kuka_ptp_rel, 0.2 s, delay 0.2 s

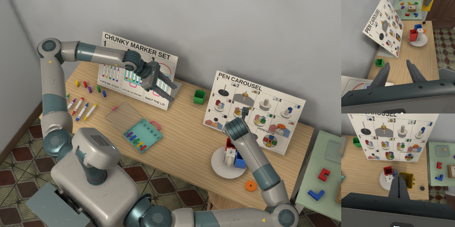R joints 78 47 -59 122 -107 101 58, 604 -235 272, 40 6 -92, 15 -99 1, 2. L joints 103 56 -102 118 -86 45 2, 611 157 254, 33 -56 -76, -86 -51 0, 60. Torso joints 671. Base. Camera -187 -591 1775, 39 38 -84, 65 -76 -4

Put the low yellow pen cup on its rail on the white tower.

R: PTP_REL {A1 -2.63, A2 -1.62, A3 -2.46, A4 2.04, A5 -3.03, A6 -2.76, A7 -2.10}
R: GRIP(0.2)
